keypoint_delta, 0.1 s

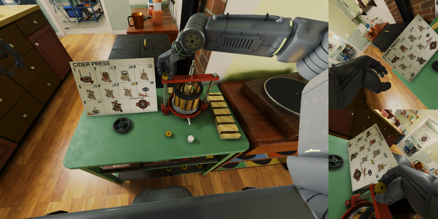R 7 301 423, 0 100 0, -72 0 69, 33, tips 11 17 105, 19 62 105, 3 63 106, -11 59 102, -23 60 91. L -439 199 309, 0 100 0, -10 0 -99, 20, tips 12 -23 105, 20 -55 106, 5 -56 105, -8 -33 56, -18 -33 50. Base. Head -6 52. Camera 540, 0 78 62, 100 0 0

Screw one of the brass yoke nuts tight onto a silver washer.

R500500500505500495495500504t501496500i499503500m500502500r500505500l500506500 L500500500499500495500500504t500500500i500501500m500500500l500500500
